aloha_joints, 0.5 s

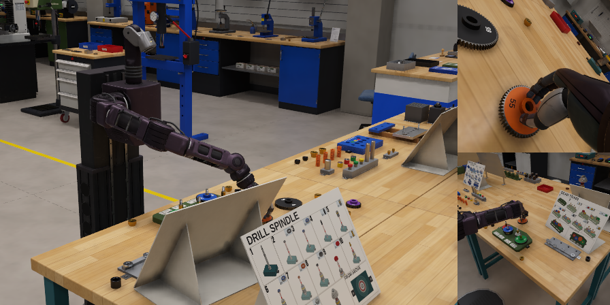R joints 85 8 -112 62 -112 37 -132, 630 50 885, 0 1 -100, 91 41 1, 26, tips 13 18 105, 20 58 106, 5 55 106, -8 34 56, -18 33 50. Torso joints 687. Base. Camera 1754 -1464 1671, -62 73 -29, 76 65 2
[1.481, 0.141, -1.958, 1.076, -1.957, 0.651, -2.312, 0.32, 0.013, 0.018, 0.105, 0.020, 0.058, 0.106, 0.005, 0.055, 0.106, -0.008, 0.034, 0.056, -0.018, 0.033, 0.050, 0.687, 0.000, 0.000, 0.000]

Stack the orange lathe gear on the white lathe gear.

[1.474, 0.138, -1.961, 1.070, -1.950, 0.654, -2.321, 0.08, 0.015, 0.040, 0.098, 0.019, 0.043, 0.102, 0.005, 0.045, 0.101, -0.008, 0.034, 0.054, -0.018, 0.033, 0.049, 0.686, 0.000, 0.000, 0.000]
